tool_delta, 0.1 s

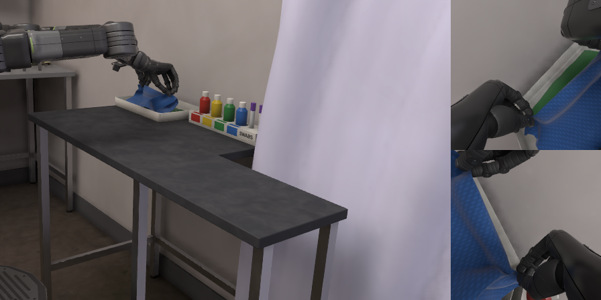R -173 352 1892, 53 84 -3, 52 -30 80, 0, tips 14 38 123, 21 50 125, 5 48 123, -12 47 122, -28 49 109. L -292 351 2024, 7 99 10, -87 11 -48, 0, tips 17 -47 125, 21 -61 125, 3 -52 127, -13 -49 122, -27 -51 109. Base. Camera 445, 2 28 96, 100 -7 0

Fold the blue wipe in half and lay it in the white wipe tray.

R503507512500500500500t502510496i499490496m500500500l500500500 L498491511499499500500t500484494i499506498m501509496r500500500l500500500 B500500500
